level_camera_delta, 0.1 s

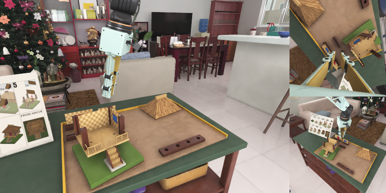R -152 238 634, -25 97 4, -18 -1 -98, 23. Base. Camera 435, 0 39 92, 100 1 0

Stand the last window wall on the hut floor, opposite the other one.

R482514542500465504500 B500500500
